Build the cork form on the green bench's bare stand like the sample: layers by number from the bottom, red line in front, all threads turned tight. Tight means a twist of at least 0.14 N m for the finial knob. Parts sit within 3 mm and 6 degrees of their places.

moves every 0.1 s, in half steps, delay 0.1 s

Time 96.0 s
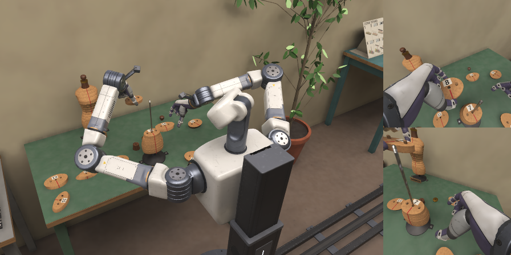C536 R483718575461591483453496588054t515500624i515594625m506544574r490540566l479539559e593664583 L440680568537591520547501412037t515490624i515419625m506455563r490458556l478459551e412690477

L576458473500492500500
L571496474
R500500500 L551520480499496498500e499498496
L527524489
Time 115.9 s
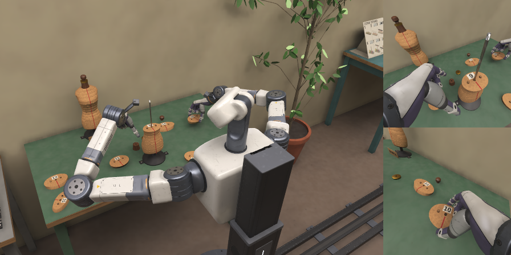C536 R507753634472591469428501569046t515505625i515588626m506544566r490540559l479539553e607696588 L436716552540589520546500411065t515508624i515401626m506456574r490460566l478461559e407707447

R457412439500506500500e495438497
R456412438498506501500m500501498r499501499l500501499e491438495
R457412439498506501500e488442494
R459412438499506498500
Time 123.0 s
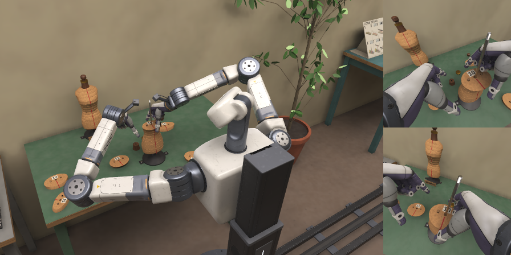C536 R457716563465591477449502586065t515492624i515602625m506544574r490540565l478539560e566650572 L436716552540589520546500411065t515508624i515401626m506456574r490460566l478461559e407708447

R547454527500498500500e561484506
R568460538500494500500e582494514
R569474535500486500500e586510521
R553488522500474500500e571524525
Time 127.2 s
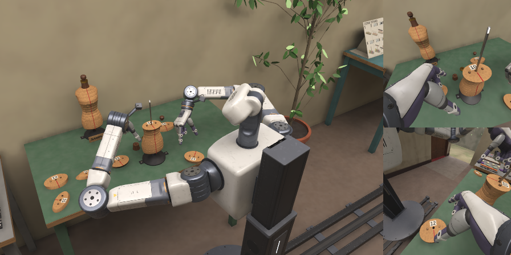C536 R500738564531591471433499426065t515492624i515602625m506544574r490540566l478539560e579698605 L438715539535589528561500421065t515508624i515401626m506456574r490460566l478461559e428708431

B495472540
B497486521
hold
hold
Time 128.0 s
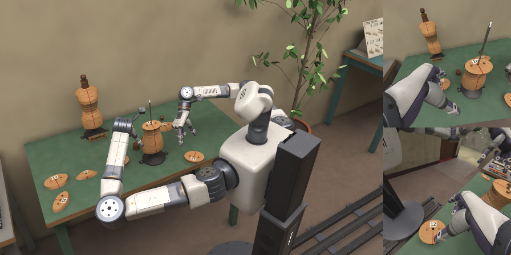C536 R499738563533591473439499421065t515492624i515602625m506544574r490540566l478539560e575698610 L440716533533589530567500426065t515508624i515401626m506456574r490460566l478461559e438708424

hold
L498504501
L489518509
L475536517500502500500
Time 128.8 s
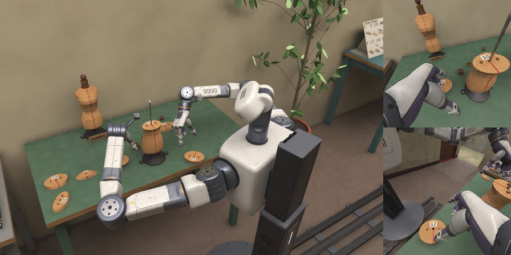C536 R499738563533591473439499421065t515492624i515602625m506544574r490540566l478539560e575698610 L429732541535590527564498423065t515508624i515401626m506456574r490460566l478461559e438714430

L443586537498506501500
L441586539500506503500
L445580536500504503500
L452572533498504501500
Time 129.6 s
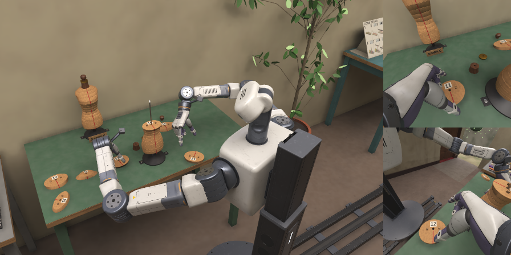C536 R499738563533591473439499421065t515492624i515602625m506544574r490540566l478539560e575698610 L413756552536590524559498419065t515508624i515401626m506456574r490460566l478461560e439723444

hold
hold
hold
L500518500
L501536502500500503500
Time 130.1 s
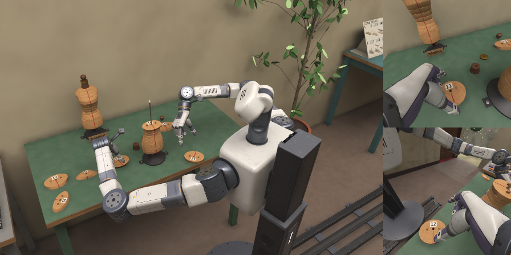C536 R499738563533591473439499421065t515492624i515602625m506544574r490540566l478539560e575698610 L413757552536590524559498419065t515508624i515401626m506456574r490460566l478461560e439723444

L503544500
L500538500
L500530500
L500522500
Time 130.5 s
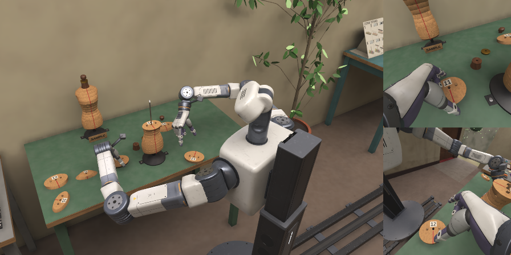C536 R499738563533591473439499421065t515492624i515602625m506544574r490540566l478539560e575698610 L413765552535591524559498419065t515508624i515401626m506456574r490460566l478461560e440727444

hold
L499504498
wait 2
L500500500t500488500i500509500
hold
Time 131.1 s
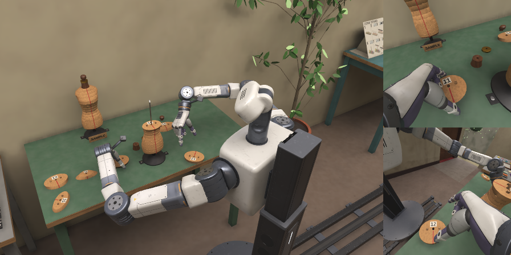C536 R499738563533591473439499421065t515492624i515602625m506544574r490540566l478539560e575698610 L413766552535591524559498419061t515506625i515402626m506456574r490460566l478461560e440727444

Lt500489499i500509499
Lt500501500i500498500
Lt500497502i500503502m500500498r500500498l501500498
Lt500491502i500510502m500500497r500500497
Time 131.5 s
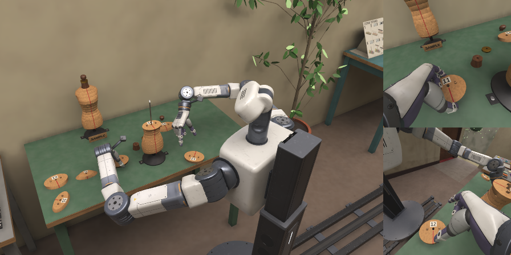C536 R499738563533591473439499421065t515492624i515602625m506544574r490540566l478539560e575698610 L413766552535591524559498419054t515500624i515406626m506456574r490460566l478461559e440727444

L500494500t501483500i501517500m500500497l501500497
L500486500m500500497r500500497
L500468500i501514500m500500497r500500497l501500497
L503448500m500500497
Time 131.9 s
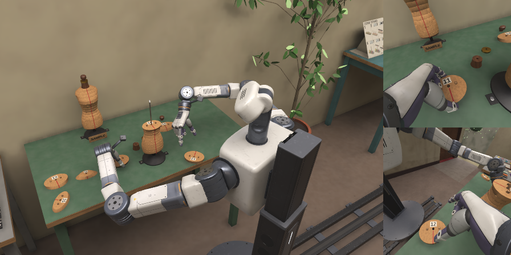C536 R499738563533591473439499421065t515492624i515602625m506544574r490540566l478539560e575698610 L413764552535591524559498419051t515498625i515408626m506456569r490460562l479461556e440726444

L507424502t500485500m500500497r500500497l500500498
L517404505499502498500m500500497l500500498
L523390507e488454507
L528386506500502500500m500500497r500499498l500499498e487452510
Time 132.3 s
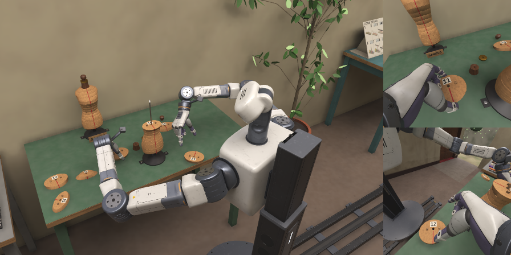C536 R499738563533591473439499421065t515492624i515602625m506544574r490540566l478539560e575698610 L415748553535591523559498419051t515498624i515408626m506456566r490460559l479461554e438719445

L527386505500502500500e490454513
L525386506e491452520
L526384507m500499498r500499499l500499499
L528386506500502500500
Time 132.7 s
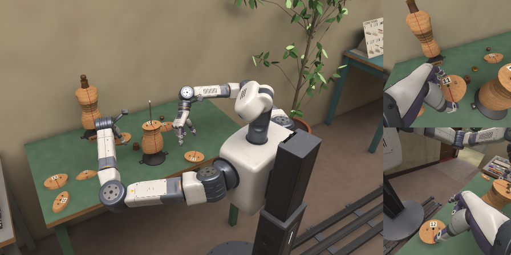C536 R499738562533591473439499421065t515492624i515602625m506544574r490540566l478539560e575698610 L420725554535591523558498419051t515498624i515408626m506456564r490459558l479460552e436710448

L528386506500504500500
L526386507r499499499l500499499
L526386507
L526388507500502500500
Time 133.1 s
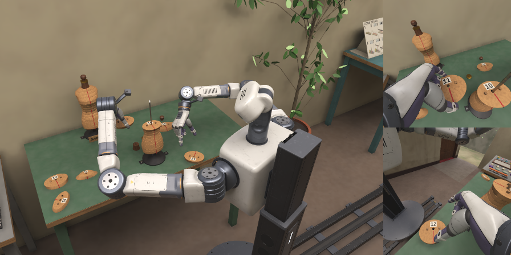C536 R499738563533591473439499421065t515492624i515602625m506544574r490540566l478539560e575698610 L426702555536591523557498418052t515498624i515408626m506455562r490458556l478459551e435699455

L528386506e506432533
L532390508500502500500
L547402511500504500500
L571430515
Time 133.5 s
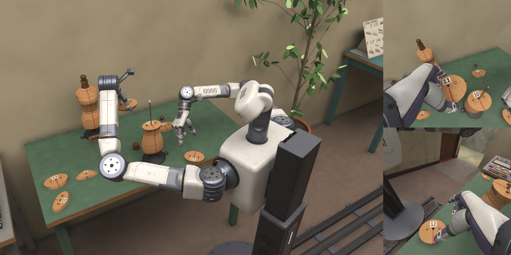C536 R499738562533591473439499421065t515492624i515602625m506544574r490540566l478539560e575698610 L432679556536591522556498417052t515498624i515408626m506455562r490458556l478458551e437686462

L586464519500506500500
L590502521500506500500
L579524519500506500500
L560528514
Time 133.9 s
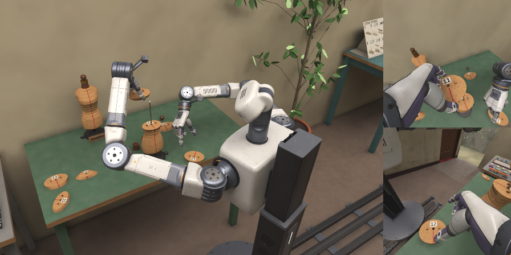C536 R499738563533591473439499421065t515492624i515602625m506544574r490540566l478539560e575698610 L449674560536591521553498415052t515498624i515408626m506455562r490458556l478458551e438685467

L536520507
L515508503502502499500
hold
L500500500
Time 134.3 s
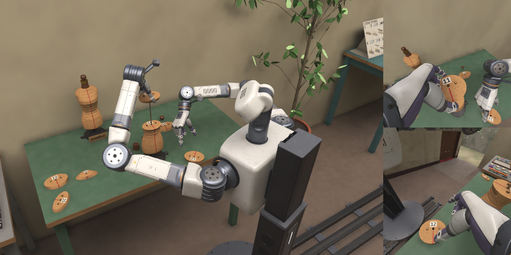C536 R499738563533591473439499421065t515492624i515602625m506544574r490540566l478539560e575698610 L456677561537591521551499414052t515498624i515408626m506455562r490458556l478458551e438686467

hold
hold
L500504500
L500508500500498500500t501485501r500499500
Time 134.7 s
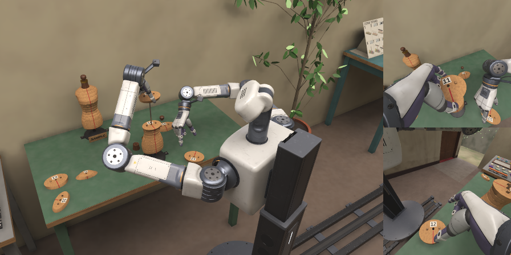C536 R499738563533591473439499421065t515492624i515602625m506544574r490540566l478539560e575698610 L456677561537590521551499414052t515498624i515408626m506455562r490458556l478458551e438687467

L500512500
L500512500
L500512500
L502510499
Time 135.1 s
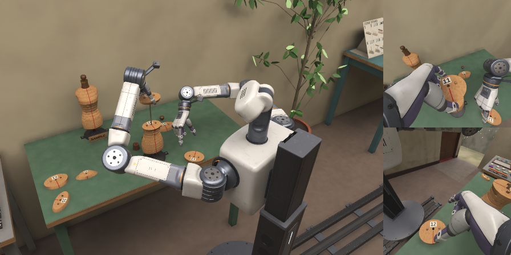C536 R499738563533591473439499421065t515492624i515602625m506544574r490540566l478539560e575698610 L456680562537590521552499415052t515499625i515408626m506455562r490457556l478458551e438688466

L502510499
L500510500
hold
hold
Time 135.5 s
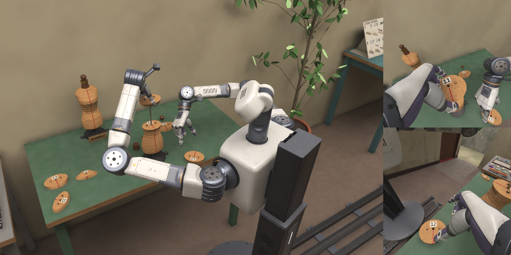C536 R499738563533591473439499421065t515492624i515602625m506544574r490540566l478539560e575698610 L456682561537590521552499415052t515499625i515408626m506455562r490457556l478458551e437689466

hold
L500522500
L500546500
L500572500
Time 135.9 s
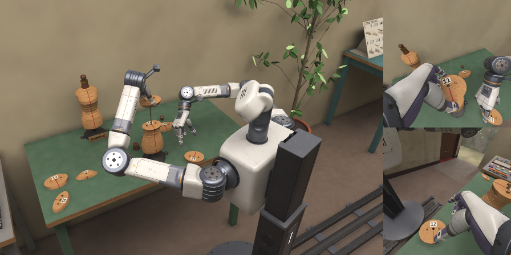C536 R499738563533591473439499421065t515492624i515602625m506544574r490540566l478539560e575698610 L456687562537590521552499414052t515499625i515408626m506455562r490457556l478458551e437692465

L500584500
L500592500
L500590500
L500576500
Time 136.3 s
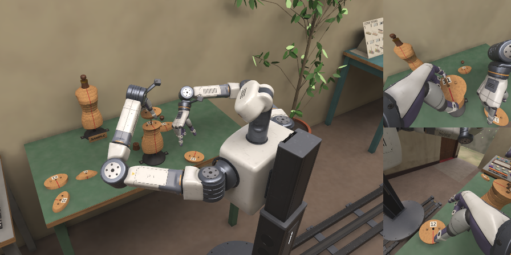C536 R499738563533591473439499421065t515492624i515602625m506544574r490540566l478539560e575698610 L456704562537590521552499415052t515499625i515408626m506455562r490457556l478458551e436703460

L500556500
L500536500
L500524500
L500516500
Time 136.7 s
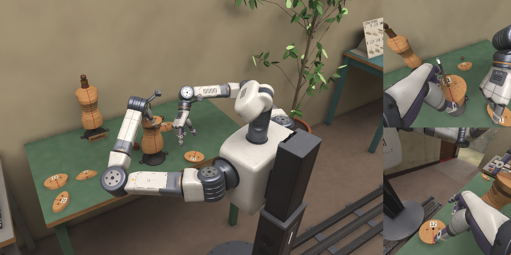C536 R499738563533591473439499421065t515492624i515602625m506544574r490540566l478539560e575698610 L456713562537590521552499415051t515498625i515408626m506455562r490457556l478458551e436707458

L500514500
L500508500
hold
hold
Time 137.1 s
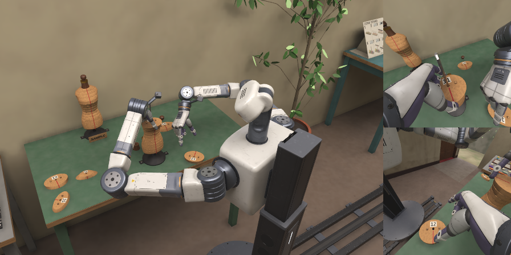C536 R499738563533591473439499421065t515492624i515602625m506544574r490540566l478539560e575698610 L456714562537590521552499415050t515497625i515409626m506455562r490457556l478458551e436708457

R504510499500494500500 Lt501493500i500507500
R508522501500486500500 Lt500501500i500499500
R513534500500478500500 Lt500503500i500498500
R516542500500472500500 L500498500t500504500i500496500
